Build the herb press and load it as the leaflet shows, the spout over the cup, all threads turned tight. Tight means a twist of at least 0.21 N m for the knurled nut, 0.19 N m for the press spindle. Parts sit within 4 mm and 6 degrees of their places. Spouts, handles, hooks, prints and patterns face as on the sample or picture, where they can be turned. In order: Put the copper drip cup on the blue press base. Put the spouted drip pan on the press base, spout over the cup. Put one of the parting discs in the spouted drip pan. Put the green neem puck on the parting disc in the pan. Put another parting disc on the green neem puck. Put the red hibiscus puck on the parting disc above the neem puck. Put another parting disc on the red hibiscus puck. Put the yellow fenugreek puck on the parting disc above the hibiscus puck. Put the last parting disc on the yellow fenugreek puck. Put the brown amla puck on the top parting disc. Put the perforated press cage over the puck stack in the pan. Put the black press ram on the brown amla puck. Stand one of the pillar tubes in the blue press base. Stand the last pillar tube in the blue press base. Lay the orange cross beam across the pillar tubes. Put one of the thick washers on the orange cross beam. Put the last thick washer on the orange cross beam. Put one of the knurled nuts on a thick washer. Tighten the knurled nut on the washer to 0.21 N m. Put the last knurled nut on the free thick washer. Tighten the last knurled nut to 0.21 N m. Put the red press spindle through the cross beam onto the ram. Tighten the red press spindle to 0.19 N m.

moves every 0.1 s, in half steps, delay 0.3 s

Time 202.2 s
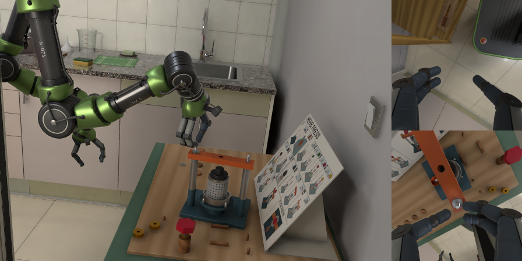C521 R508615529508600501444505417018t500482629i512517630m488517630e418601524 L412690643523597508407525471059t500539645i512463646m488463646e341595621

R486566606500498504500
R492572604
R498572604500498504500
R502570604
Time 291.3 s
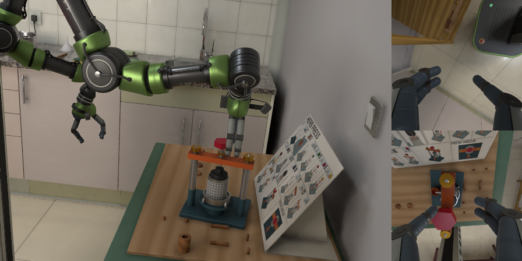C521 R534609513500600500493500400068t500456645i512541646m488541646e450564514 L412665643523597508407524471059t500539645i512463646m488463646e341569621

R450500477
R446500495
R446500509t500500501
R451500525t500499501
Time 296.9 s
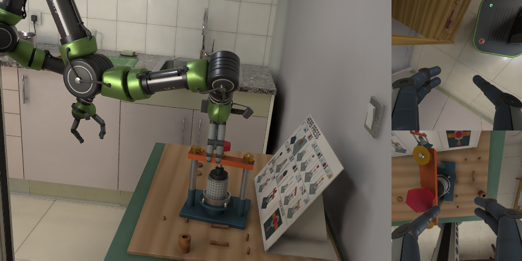C521 R520611509500600500493500400063t500460645i512541646m488541646e436571516 L412665643523597508407525471059t500539645i512463646m488463646e341569621

R539498531
R546498521t500498500
R540498515
R530498515
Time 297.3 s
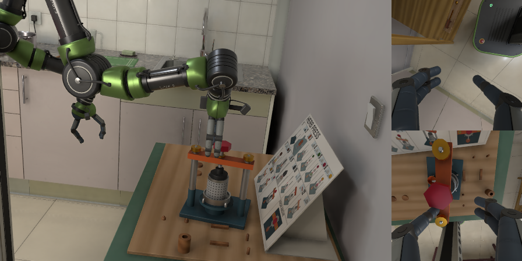C521 R522611517500600500493500400066t500457646i512541646m488541646e439570518 L412665643523597508408525471059t500539645i512463646m488463646e341569621

R508498508t500501500
R488498502t500502500
hold
hold
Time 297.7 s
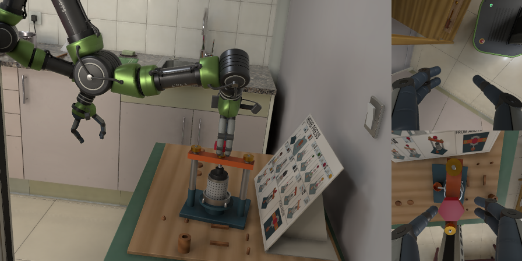C521 R529611520500600500493500400068t500456646i512541646m488541646e444568518 L412665643523597508407524471059t500539645i512463646m488463646e341569621

R496498500
hold
hold
hold
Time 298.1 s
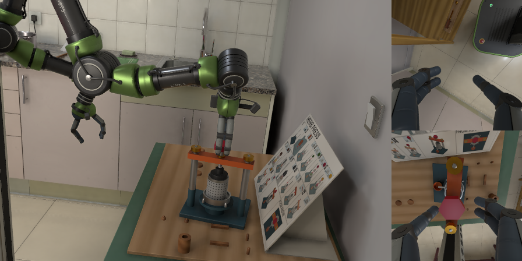C521 R527611520500600500493500400066t500457646i512541646m488541646e442568518 L412665643523597508408525471059t500539645i512463646m488463646e341569621

R498500506500492498500t500504500i500496500m500496500
R498500510500482498500t500505500i500495500m500495500
R498502514500476500500t500505500i500495500
R500502514500476500500
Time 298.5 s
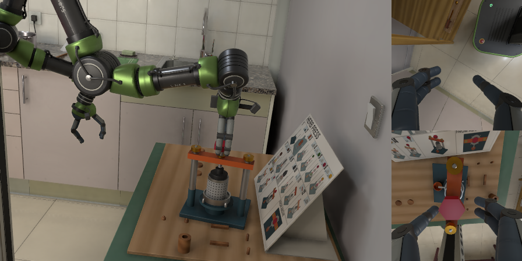C521 R528611520500600500493500400066t500457646i512541646m488541646e442568518 L412665643523597508407524471059t500539645i512463646m488463646e341569621

R500502510500484500500t500513498i500491499m500491499
Rt500504499i500497500m500497500
Rt500499500i500501500m500500501
R496498502500498500500m500503501
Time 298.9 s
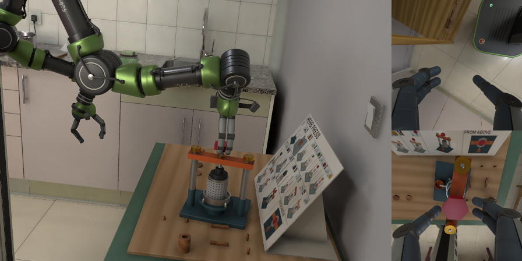C521 R528611522500600500505500400057t500462646i512536646m488536646e444568518 L412665643523597508408525471059t500539645i512463646m488463646e341569621

hold
hold
Rt500504500i500496500m500495500
R498500500t500511500i500489500m500489500
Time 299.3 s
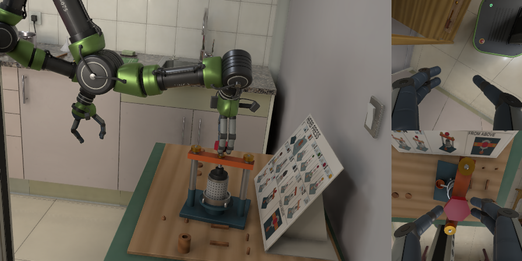C521 R528612522500600500508500400052t500465645i512534646m488534647e444567519 L412665643523597508407525471059t500539645i512463646m488463646e341569621

Rt500508499i500494500m500493499
Rt500502500i500498500m500499500
Ri500496500
Rt500512497i500491498m500490498
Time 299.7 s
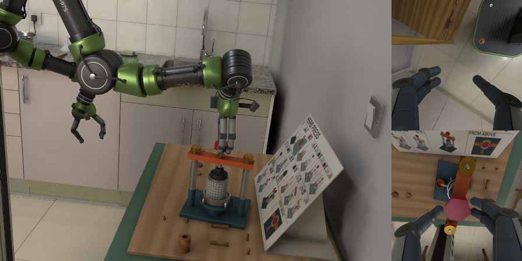C521 R528612523500600500509500400046t500468645i512531646m488531647e444567519 L412665643523597508407525471059t500539645i512463646m488463646e341569621

Rt500525491i500482495m500479494
Rt500534485i500475491m500472490
R498498500500504500500t500530487i500477492m500476492
R498496500500516500500t500524491i500481494m500480494
R500496500500530500500t500522493i500482495m500481495
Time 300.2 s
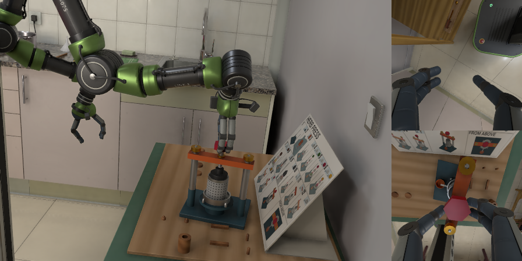C521 R528612522500600500509500400037t500473644i512526646m488527646e444568519 L412665643523597508407525471059t500539645i512463646m488463646e341569621

R500496500500540500500
R500496500500544498500
R498496500500546498500t500524491i500480494m500480494
R500498500500546498500
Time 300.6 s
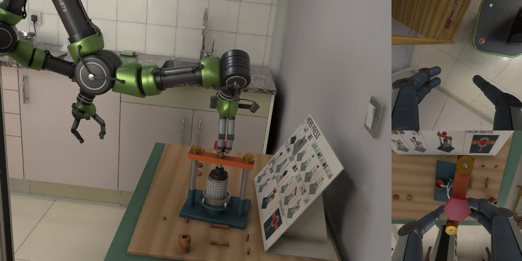C521 R528612523500600500498500400036t500473644i512526646m488527646e442568519 L412665643523597508407525471059t500539645i512463646m488463646e341569621

R500498500500546500500i500481494m500481494
R500498500500544500500t500523492i500482494
R500496500500544498500t500526490i500479493m500479493
R498498500500544498500t500522492i500482494m500481494
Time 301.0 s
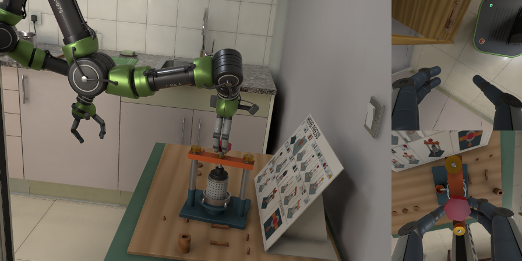C521 R528612522500600500470500404036t500473644i512526646m488527646e438570520 L412665643523597508407525471059t500539645i512463646m488463646e341569621

R498498500500540498500t500526490i500479493m500479493
R498496500500534500500t500525491i500480494
R498496500500528500500t500522492i500482494m500481494
R498496500500526500500
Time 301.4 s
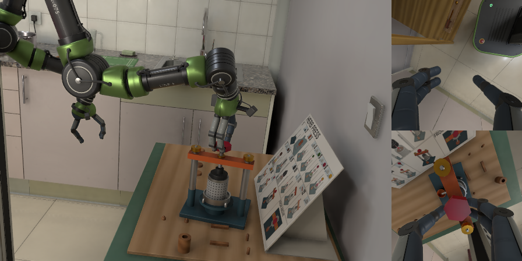C521 R528612522500600499446500416036t500473644i512526646m488527646e434572521 L412665643523597508407525471059t500539645i512463646m488463646e341569621

R498496500500528498500
R500496500500528498500
R498496500500528498500
R498496500500526500500
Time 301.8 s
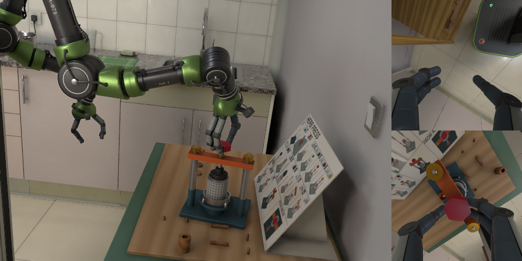C521 R528612522500600499433499425036t500473644i512526646m488527646e432572521 L412665643523597508407524471059t500539645i512463646m488463646e341569621

R498496500500526500500t500526490i500479493m500479493
R498496500500526500500t500529488i500477492m500476492
R498496498500528498500t500532487i500474491m500474491
R498496498500528498500
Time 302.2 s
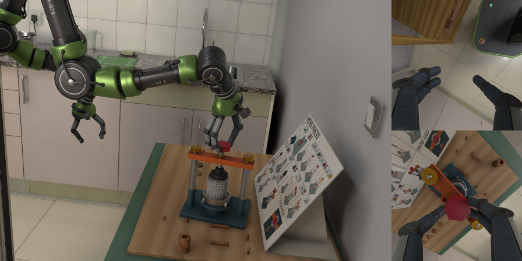C521 R528612522500600500421500439036t500473644i512526646m488527646e430573522 L412665643523597508408525471059t500539645i512463646m488463646e341569621

R498496498500528498500
R498496500500528500500t500530487
R498496500500528500500
R498496500500528500500
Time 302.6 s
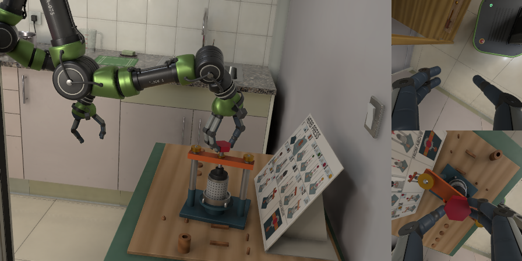C521 R528612522500600500412500453036t500474644i512526646m488527646e428574523 L412665643523597508408525471059t500539645i512463646m488463646e341569621

R498496498500528498500
R498496498500528498500
R498496500500522500500
R498496498500516500500
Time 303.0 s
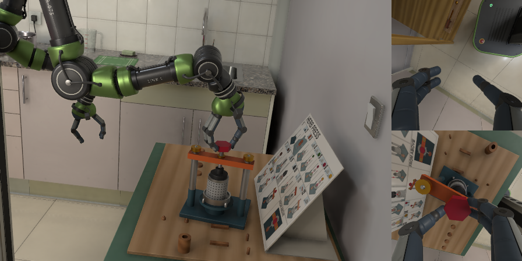C521 R528612522500600500405500468036t500474644i512526646m488527646e427574523 L412665643523597508407525471059t500539645i512463646m488463646e341569621

R498498500500496500500
hold
hold
hold
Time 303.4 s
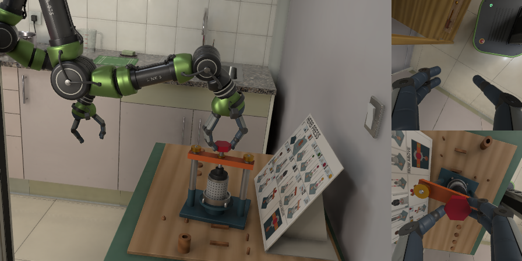C521 R528612522499600500402499478035t500474644i512526646m488526646e427574524 L412665643523597508407524471059t500539645i512463646m488463646e341569621

Rt500529488i500475491m500476492
Rt500518494i500484496m500485496
Rt500503499i500497499m500497499
Rt500499500i500501500m500501500
Rt500498500i500502500m500502500
Rt500497500i500503500m500503500
Rt500494500i500506500m500507500
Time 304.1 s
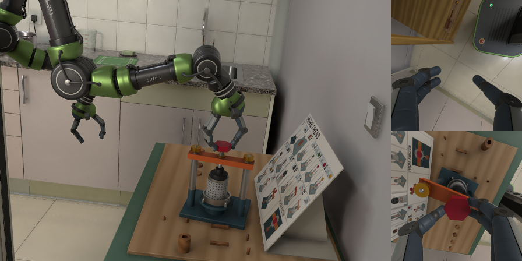C521 R528612523500600500403500475039t500472645i512528646m488528647e427574523 L412665643523597508407525471059t500539645i512463646m488463646e341569621

Rt500490501i500509500m500510500
Rt500493501i500507500m500508500
Ri500504500m500504500
hold
Rm500499500
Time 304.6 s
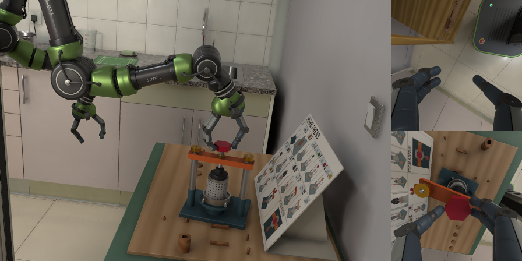C521 R528612522500600500403500475054t500464645i512535646m488535647e427574523 L412665643523597508407524471059t500539645i512463646m488463646e341569621

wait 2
R498482500
R494464502t500496500i500504500m500504500
R482454510500494498500t500488500i500511500m500511500
R462456521500488500500t500489500
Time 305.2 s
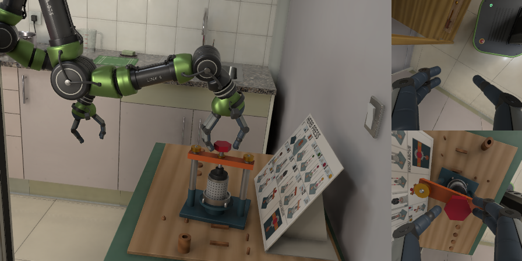C521 R528612522500600500403500475057t500462646i512537646m488537647e427574524 L412665643523597508407524471059t500539645i512463646m488463646e341569621

R431466539500476500500
R405472554500466500500
R389476562500458500500
R387474564502456500500
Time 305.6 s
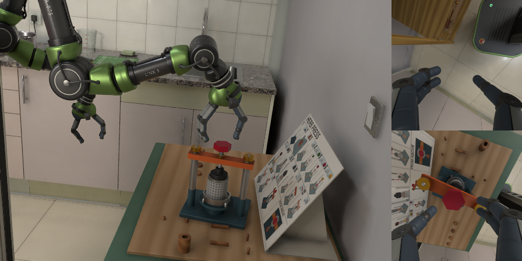C521 R524605524500600500404500471076t500452646i512546646m488546647e425574524 L412665643523597508407525471059t500539645i512463646m488463646e341569621

R391472564502456502500
R395468562502458502500
R407470554500464502500
R421476544500472502500
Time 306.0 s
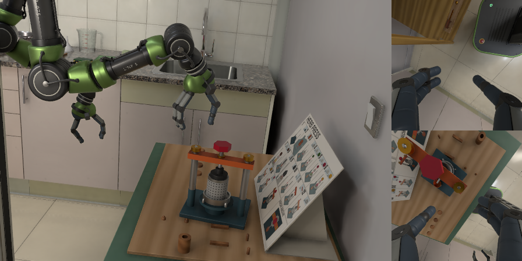C521 R504600536501600500416501446079t500451646i512547646m488548647e408577525 L412665643523597508408525471059t500539645i512463646m488463646e341569621

R441492533500480502500
R462504521502488502500
R480508512502494500500
hold
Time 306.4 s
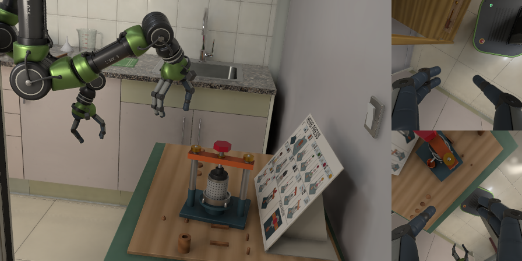C521 R489596544501600499428500431079t500451646i512547646m488548647e398577524 L412665643523597508408525471059t500539645i512463646m488463646e341569621

hold
R498500500
hold
hold
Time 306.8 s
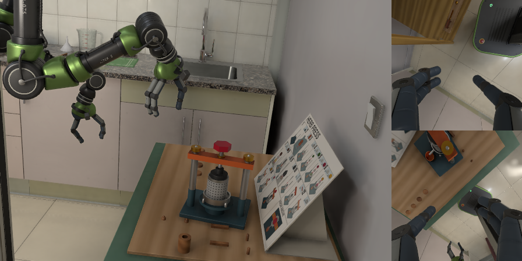C521 R487597546501600500430501429079t500451646i512547646m488548647e396576524 L412665643523597508408525471059t500539645i512463646m488463646e341569621

hold
hold
hold
hold
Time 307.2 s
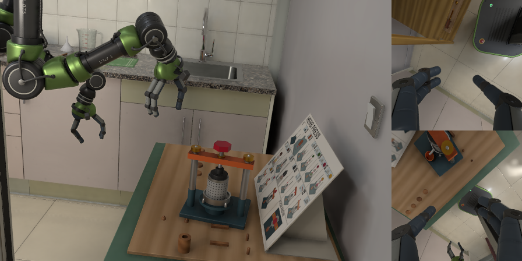C521 R487597546500600500429501429079t500451646i512547646m488548647e396576524 L412665643523597508408525471059t500539645i512463646m488463646e341569621

hold
hold
hold
hold
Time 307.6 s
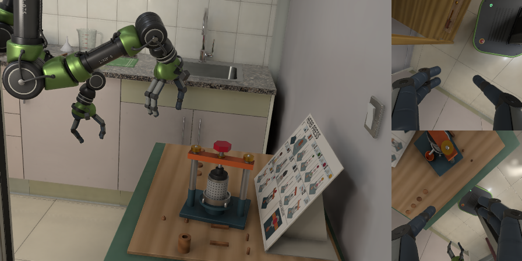C521 R487597546500600500429501429079t500451646i512547646m488548647e396576524 L412665643523597508408525471059t500539645i512463646m488463646e341569621

done
